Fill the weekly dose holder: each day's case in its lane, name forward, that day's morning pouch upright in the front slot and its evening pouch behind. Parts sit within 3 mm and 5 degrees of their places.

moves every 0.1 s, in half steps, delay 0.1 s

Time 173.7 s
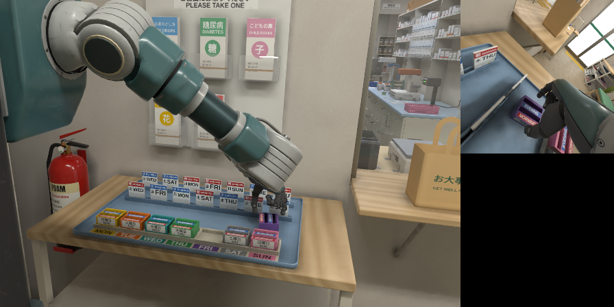C517 R532615489500600502600500495045t515505625i515588626m506544574r490540566l479539559e520551408

R496526499t500501500i500499500
R498516499t500505500i500495500m500500499
R499504497t500499500i500501500m499500500
Rm500500501
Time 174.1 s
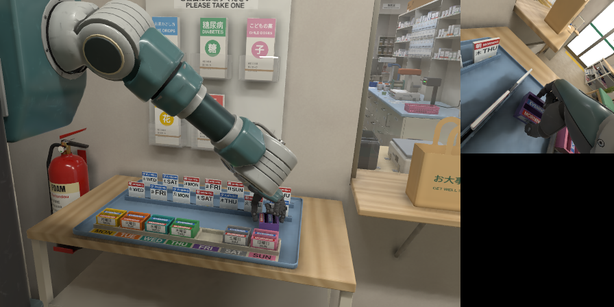C517 R532621489501600502600499494040t515509625i515584626m506544574r490540566l479539559e518553409

Rm500500501
hold
hold
Rt500504500i500496500
Ri500491500
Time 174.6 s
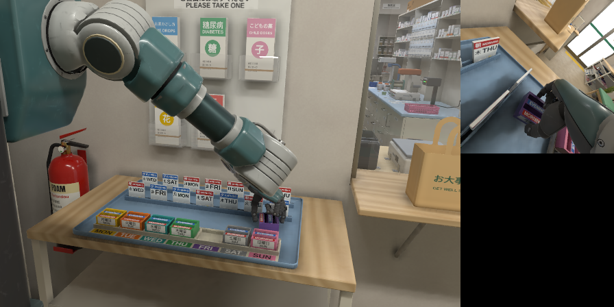C517 R532621489501600502600499495042t515508625i515586626m506544575r490540566l479539559e518553408

Rt500504500i500496500
Rt500503500i500501500
Ri500497500m500500499
Rt501508500i501489499m500500497r500501498l500501498
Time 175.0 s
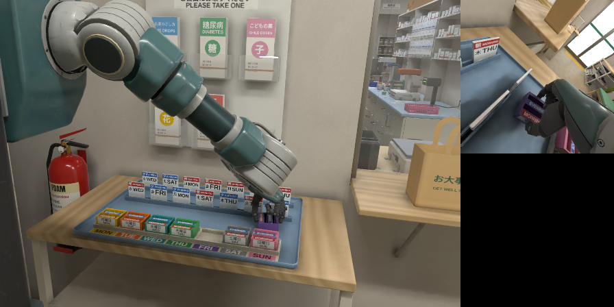C517 R532621489501600502600499495037t515511625i515582626m506544575r490540566l479539559e518553408

Rt501515499i501482498r500500497l501500497
Rt501517498i501483497m500500497r500500497l501500497
R493488497500496500500t501519497i502482497m500500497r500500497l501501497
R486472493498490499500m500500497r500500497l501500498
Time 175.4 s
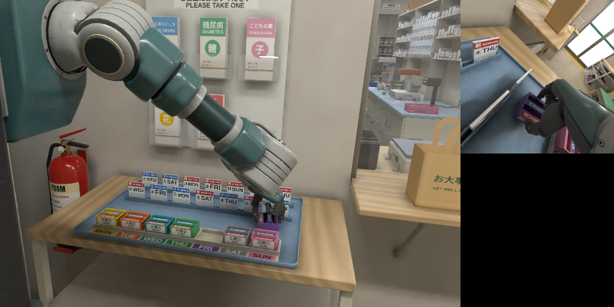C517 R532621489501600502600499495035t515512625i515579625m506544571r490540563l479539556e518553408

R475456486498478499500m500500497r500500497l500500498
R462448482496464500500m500500497r500500497l500500498e535466468
R448448474494452500500e539458463
R437452468494444500500t501518498m500500497r500501498l500501498
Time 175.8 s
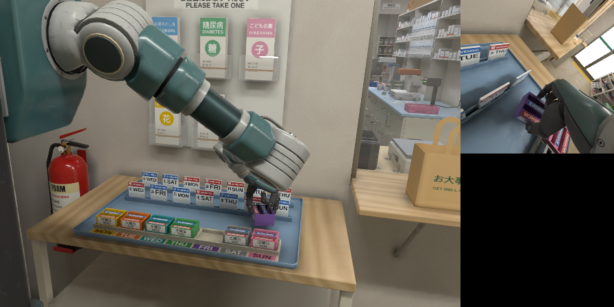C517 R526612486501600500599499515035t515512624i515579625m506544567r491540559l479540553e523549404

R432462466494438498500
R431474468494438498500m500500497r499501498
R431486468494438498500
R431494468495438496500t501519498m500501498r499501499l500501499
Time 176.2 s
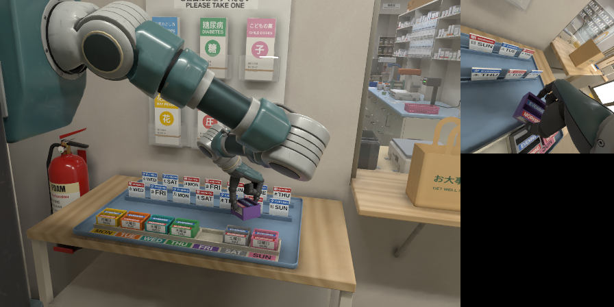C517 R510604478505600496579499562035t515512624i516579625m506544564r490541557l479540552e530539394

R431502468495438496500
R432506466495438496500
R435510467498440495500r500502499
R440514471498446495500
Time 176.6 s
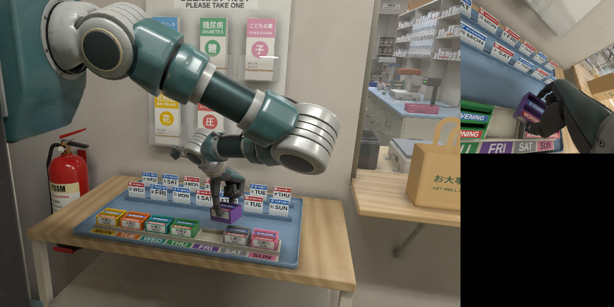C517 R497606472511599497543498590035t515512624i516579625m506545562r490542556l478541551e533534389

R451518477499458497500
R467520486499472497500e503494497
R483516489500486500500
R491506495500494500500
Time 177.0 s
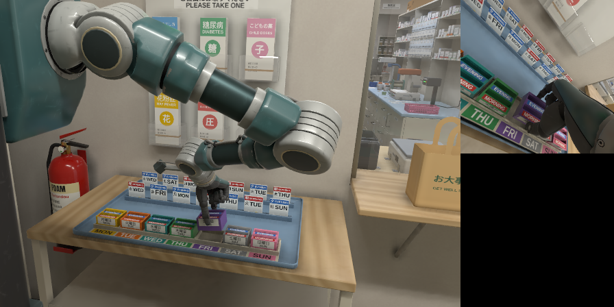C517 R489610468513599499521498598035t515512624i516579625m506545562r490543556l478541551e533534388

hold
hold
hold
R497518501
R499536504
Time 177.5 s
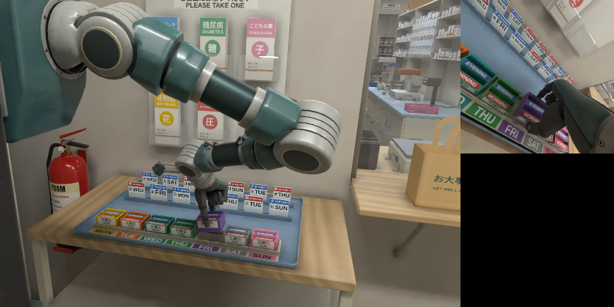C517 R489610468513599499520499598035t515512624i516579625m506545562r490543556l478541551e533534388

R499534502
R497518501502500501500
R491506501
R489502500t502518498
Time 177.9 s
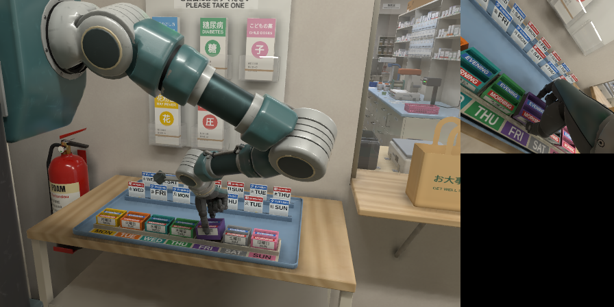C517 R489616469513599499520498598035t515512624i516579625m506545562r490543556l478541551e531538388

R494504500502500507500
R501508498503500516500
R508510496503500520500
R510512495504500518500
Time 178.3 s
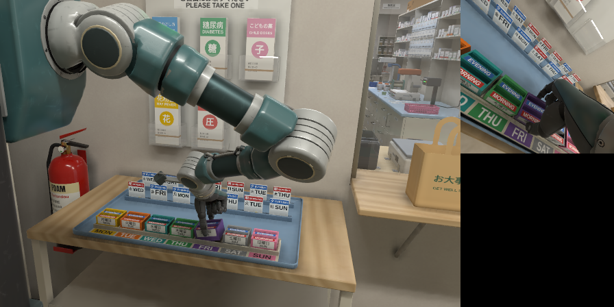C517 R488617469508600500521498598035t515512624i515579625m506545562r490543556l478541551e531537388

R505506498504500512500
hold
R498500499
hold
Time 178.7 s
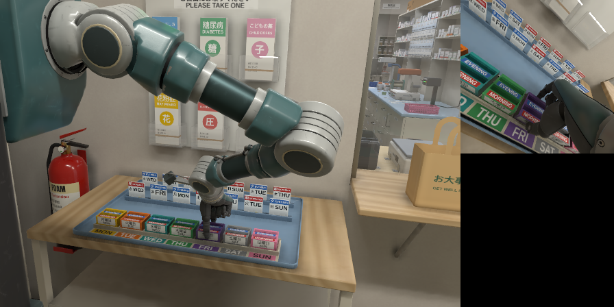C517 R490619469498600502521498598035t515512624i515579625m506545562r490543556l478541551e533534386

Rt502514498i501487498
R498498499t500505500i500496500
Rt500499500i500501500
Rt500499500i500501500
Rt500499500i500502500
R496496499t500498500i500502500
Rt500495500i500506500m500500502r500499501l500499501
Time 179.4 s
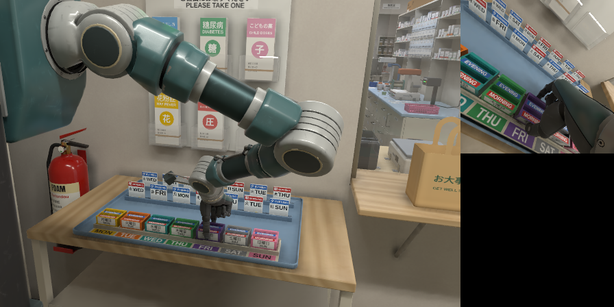C517 R490619469498600502521498598040t515509624i515582626m506545562r490543556l478541551e533534386

R499488497t500496500m500499506r500500503l501498503
R500478500t500499500m500498507r500499504l500498505
R505470510m500499507r500497505l500499503
R512470524t500503500i500498500m500500506r500498507l500500506
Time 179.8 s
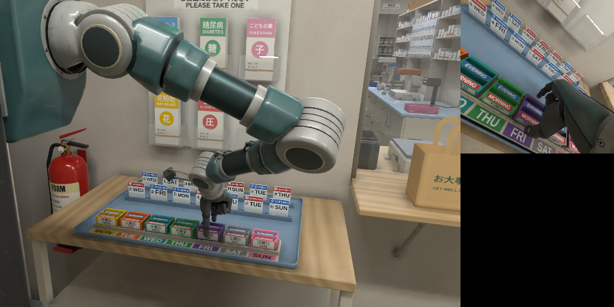C517 R490615470498600502521498598044t515506624i515587626m506543570r490541560l478539555e534532386

R525470548500502500500t500508500i500492500
R539472568500504500500t500511500i500489500l501500503
R547474586500504500500t500511500i500488500r500500501
R552474596500506500500t500509500i500488500m500500501
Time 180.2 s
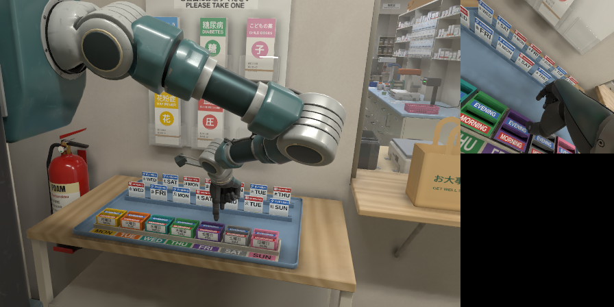C517 R498609483498600502523498597028t515516624i515576626m506543574r490540566l479539559e534532391

R554476601501506498500t500509500i500487500e494508557
R555478599501504498500t501509500i500494500
R557478600501504498500t500510500i500494500
R555482599501506498500t501503499i501493498m500500499
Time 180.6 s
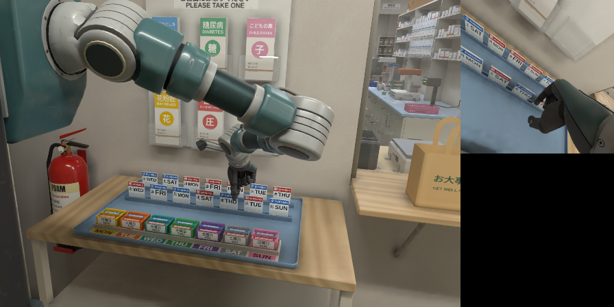C517 R511605505499600502526499597012t515527625i515565626m506543574r490540566l479539559e532534405

R554486601501506498500t500501500i500497500m500501500
R553490599501506498500t500501500i500498500
R548496588t501508498i501494498m500500499r500500499l500500499
R542502577501504498500t500502500i500501500m500499500r500500501l500500501
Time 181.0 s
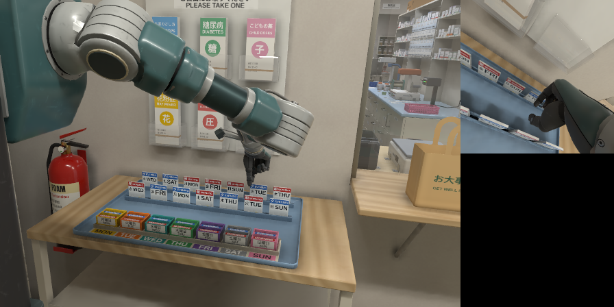C517 R521603524499600501529499596008t515529624i516561625m506544574r490540566l479539559e527536417

R531512554r500500501l500500501
R518518532t499498501m500500501
R507514511
R499504502l500500499
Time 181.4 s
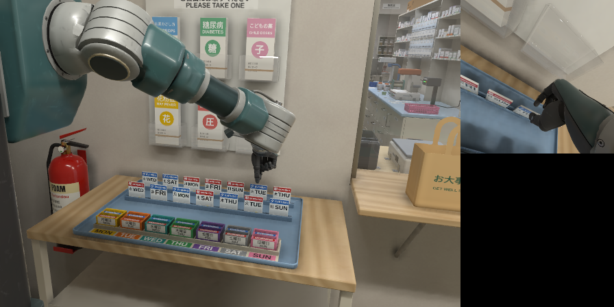C517 R527606536499600501531499595007t515531624i516562625m506543575r490540567l478539560e519538430

hold
hold
hold
R497512497
R497524497501502503500t500502500i500499500
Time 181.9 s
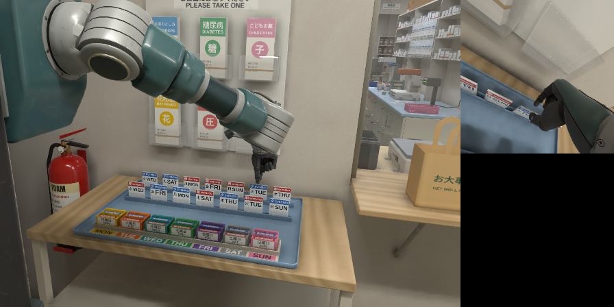C517 R527606536500600502531498595007t515531624i516562625m506543575r490540567l478539559e519539430

R497528497t500505499i500496499m500500499r500500499
R499522497500500500500t500502500i500498500
R497512497t500504500i500496500
hold
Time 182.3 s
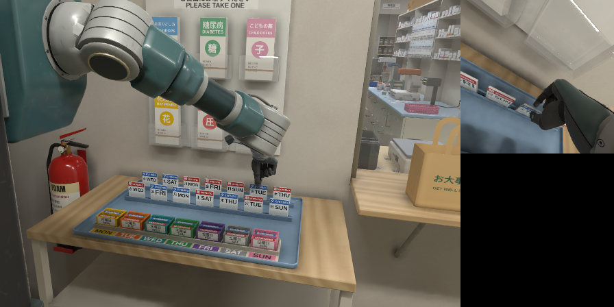C517 R528612535499600502531499595002t515534624i516560625m506543574r490540566l478539559e517541431

R496498499t500504500i500496500m500500501
Rt500504500i501496500
Rt500504500i501496500
Rt500500499i500498500
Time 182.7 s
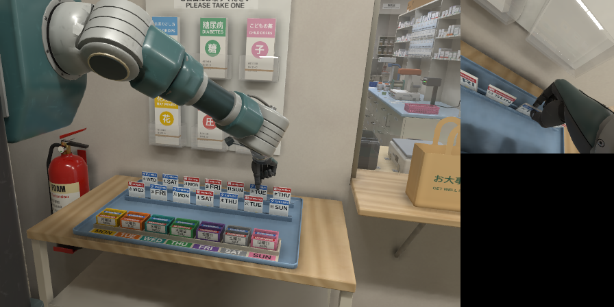C517 R527612535499600502531499595000t515538624i516556626m506543574r490540566l478539559e517541431

Rt500504498i500495498m500500499
Rt501509497i501491496m500500497r500500497l501501498
Rt501512497i502490496
R497494497m500500497r500500497l501501497
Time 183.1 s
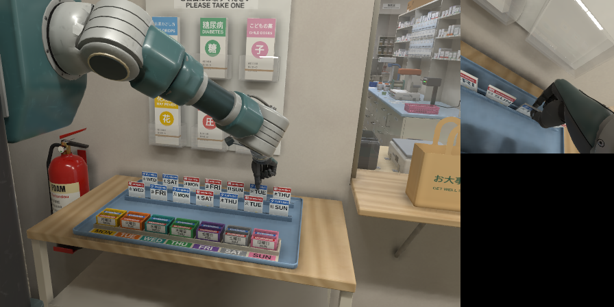C517 R527612535499600502531499595000t515538624i516554625m506544573r490540564l479540558e517541431

R497468497m500500497r500500497e511482498
R497438497t501510496m500500497l500500498
R495418496m500500497r500500497l500500498
R486414491
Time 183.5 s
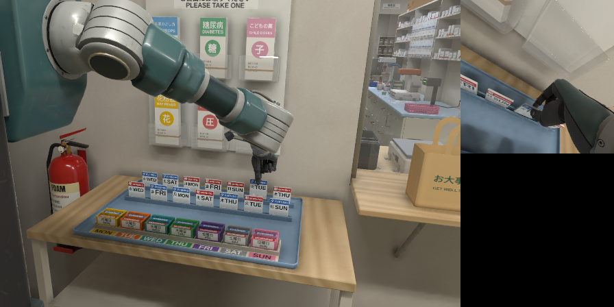C517 R527604535499600502531499595000t515540624i517555625m506544569r490540561l479540555e521536429

R468420482m500500497r500501497l500501498
R445436469499500497500
R417456454498500495500m500500497r500501498l500501498
R397474444498500495500
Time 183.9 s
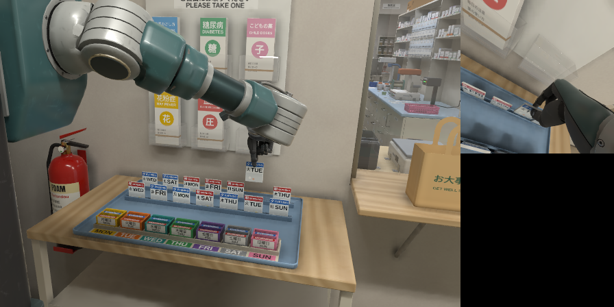C517 R519588530500600502531498595000t515539624i517555625m506544566r490541558l478541553e526532423

R384488440498500495500t502509497m500501498r500501498l500501498e506506483
R383498437498500495500
R381506436498500493500
R378512437498500493500
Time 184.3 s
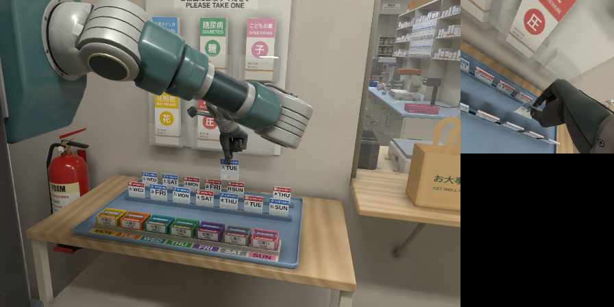C517 R496586518505600501532498595000t515539624i517554625m506545564r490542556l478542551e526535420

R380516438498500495500
R380518438498500495500e467536520
R383520437498500495500
R383520437498498495500
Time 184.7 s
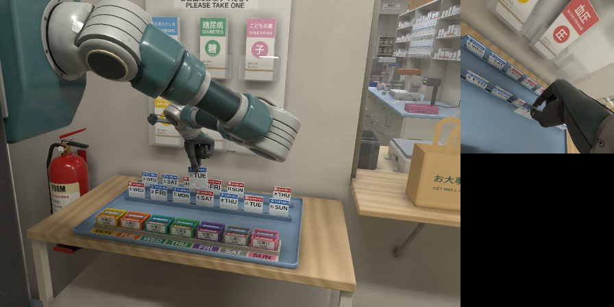C517 R470589505509600501532497595000t515539624i517554625m506545564r490542556l478542551e519544425

R381520436496500494500
R382520439496500492500
R392520445498500493500e429544531
R407518451500500496500e437536526
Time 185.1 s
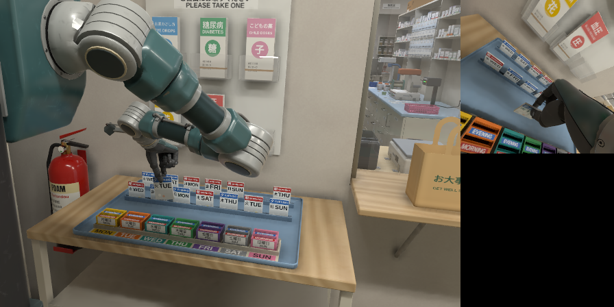C517 R449593493513599499532497595000t515539624i517554625m506545564r490542556l478542551e507553429

R432514464499500497500
R458512476
R481506489498500499500
R493502495
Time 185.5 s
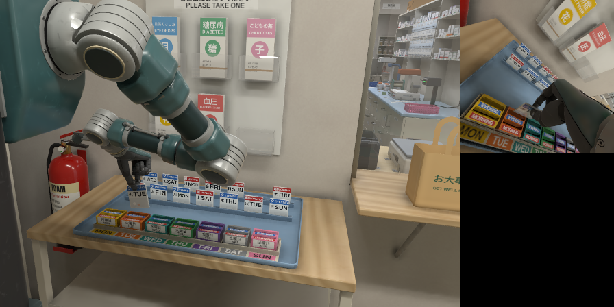C517 R433597485515599498532497595000t515539624i517554625m506545564r490542556l478542551e496560433

hold
hold
R497512497505498498500
R496522494510496495500
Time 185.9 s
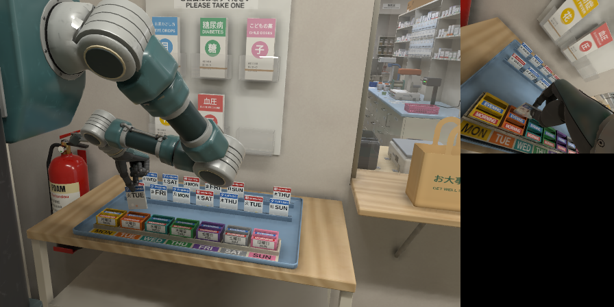C517 R433598485516599499531496595000t515539624i517554625m506545564r490542556l478542551e496560433

R498520495510498497500
R496514499
R493508502
R489504502
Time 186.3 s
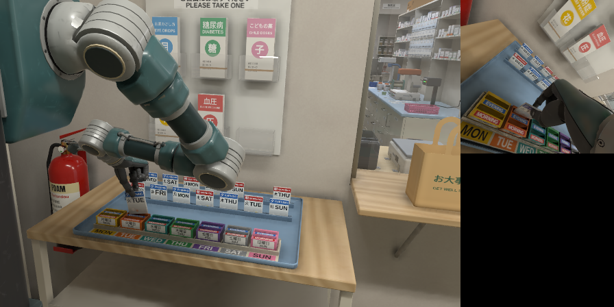C517 R433601485517598503530492595000t515539624i517554625m506545564r490542556l478542551e496561432

R494504498502500507500
R506508496503500514500
R515516495504500518500
R515524495504500518500
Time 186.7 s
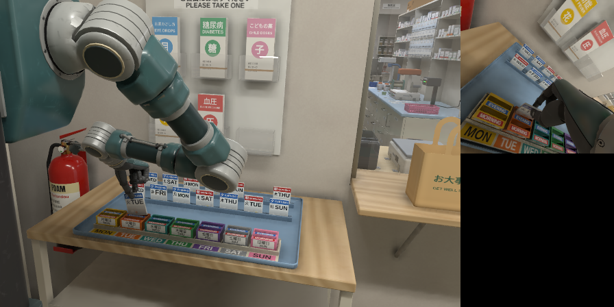C517 R433603485511599505531492595000t515539624i517554625m506545564r490542556l478542551e497561430

R512530496503498514500e531492473
R508528496503500510500
R503516499
R501504498499500502500
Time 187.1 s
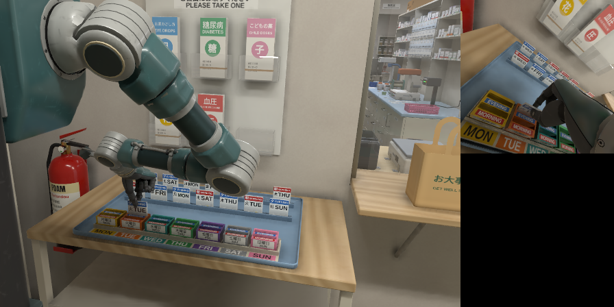C517 R435609485501600507531493595000t515539624i517554625m506545564r490542556l478542551e503561423

hold
hold
R496502499t501507498i501492497m500500499r500501500
Rt500502499i500497499
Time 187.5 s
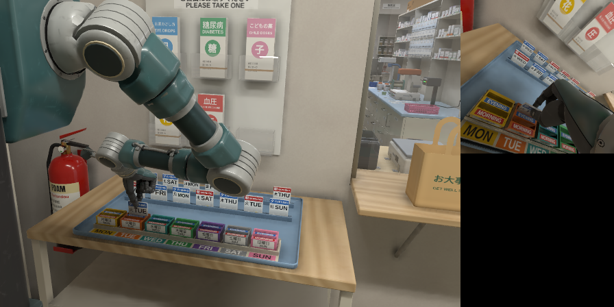C517 R436609485501600506531494595000t515539624i517554625m506545564r490542556l478542551e504560423

Rt500499500i500501500m500500501r500499500
Rt500499500i500502500m500500501r500499500
R498496499t500499500i500502500
R498490499t500498500i500502500
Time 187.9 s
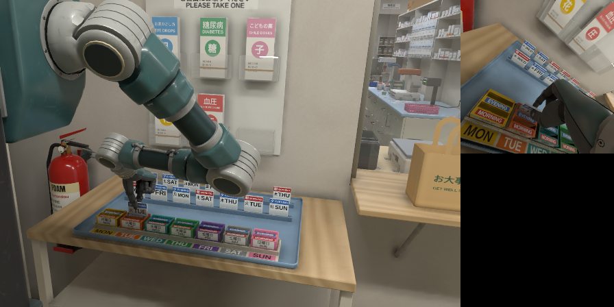C517 R435609485501600506531494595000t515537624i516557625m506545564r491542556l478542551e504560423

R499482497t501497500i500503500
R498476499t500498500m500500502r500499502l500499501
R497474514t500498500i499502500m500499505r500499504l501497503
R494474534t500497500i499503500m500500504r500499507l501498506
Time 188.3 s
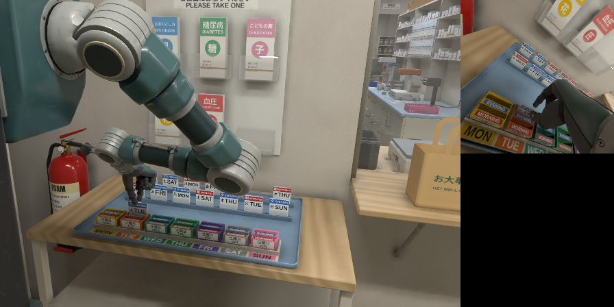C517 R435604486501600506531494595002t515535624i516559625m506544566r491541558l478541552e504560424

R490478562t500497500i499503500m500499506l501498505e485486541
R488484589t500497500m500499505r500499503l500500502e473484554
R485490614497500501500r500500502l500500502e462482563
R483494626m500500502r500500502l500500502e452480565
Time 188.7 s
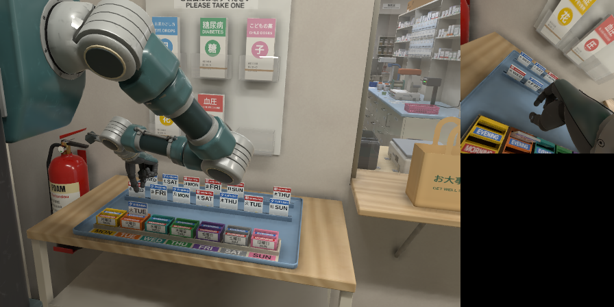C517 R434601500501600506531494595006t515531624i516562625m507543572r491540563l479539556e500558432

R483494632m500500502e444478569
R483496632500500500500r499500502l500500502e438474569
R483500632497500501500e430470568
R483504630e420466566
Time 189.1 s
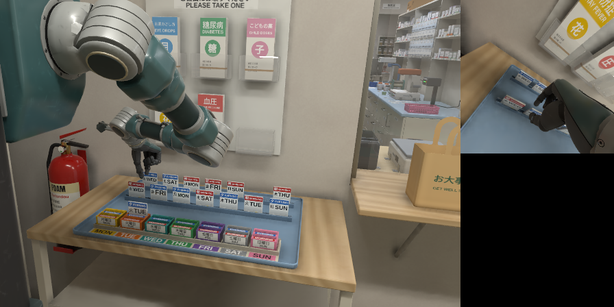C517 R430601533500600503531498595007t515531624i515562625m507543574r490540566l478539559e484551450

R485508620e416464558
R487512604500500500500
R490518573
R493522542
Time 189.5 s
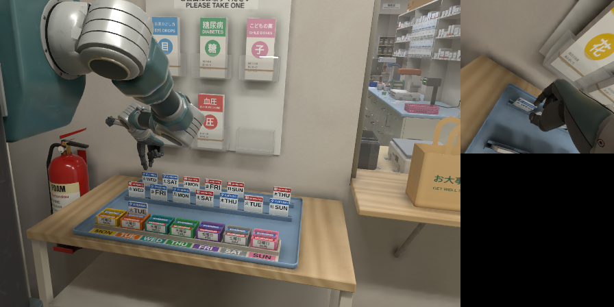C517 R427603555499600501531499595007t515531624i515562625m507543574r490540566l478539560e467544461

R497516518
R500504504
hold
hold
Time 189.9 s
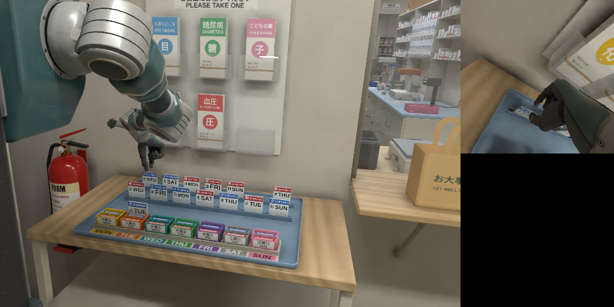C517 R427605558499600502531499595007t515531624i515562625m507543574r490540566l478539560e463543462

hold
hold
R500500496
hold
hold
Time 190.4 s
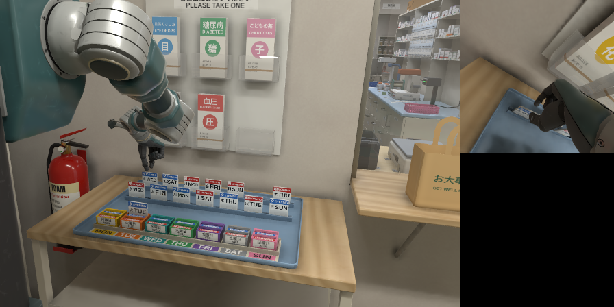C517 R427606557499600502531498595007t515531624i515562625m507543574r490540566l478539560e464543462

hold
R497510497
R497522497t500501500i500498500
R497528497t500502499i500497499m500500499
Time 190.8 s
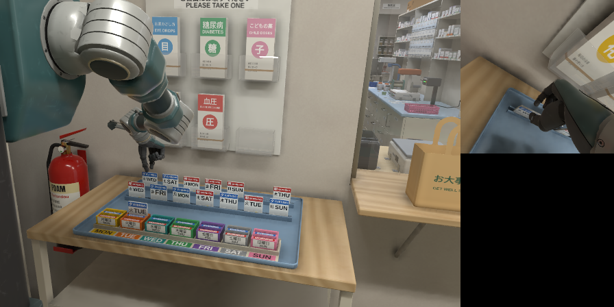C517 R427608557499600502531498595006t515531624i515562625m507543574r490540566l478539560e463544462

R499522497t500507499i501493498m500500497r500500497l501500498e488496504
R499512497t500503500i501496500m500501500r501500500l501500500
Rt500501501i500499501r500500501
Rt500501501i500499501l500500501
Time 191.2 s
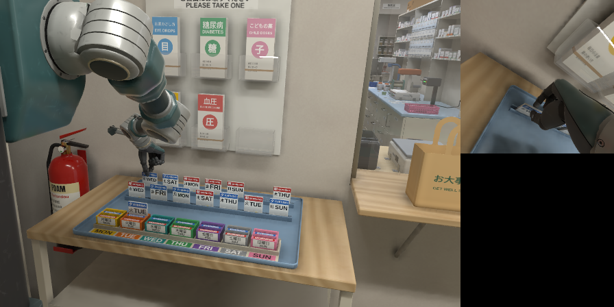C517 R427611557499600502531498595000t515535623i516557625m507544573r490540565l479539559e461544462

Rt500503501i500497501
Rt500504500i500496500
Rt500505500i501494500
Rt500502499i501497499
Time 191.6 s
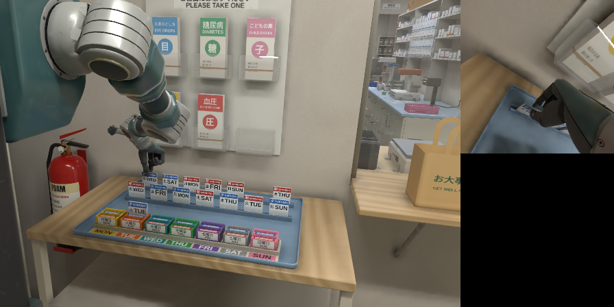C517 R427611557499600502531498595000t515537625i516555626m507544574r490540566l479539560e461544462

Rt500506498i501493498m500499499r500500499l500500499
Rt501510496i502490496m500500497r500500497l500500497
R499496497t501512496i502488496l501500497
R499478497i502488495m500500497r500500497
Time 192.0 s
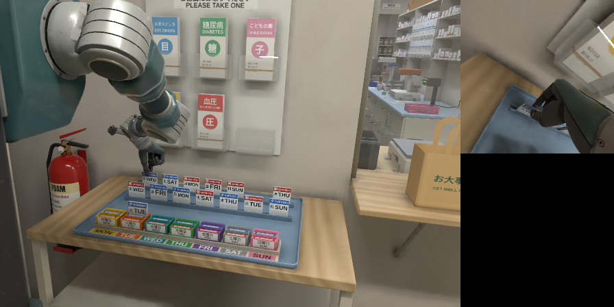C517 R427611557499600502531498595000t515539624i517554626m507544572r490540564l479539557e462544462

R500460496m500500497r500500497l501501498
R502448484t501512496m500500497l501500498
R507446469i501489496m500500497r500500497l500500498
R517446442499500497500
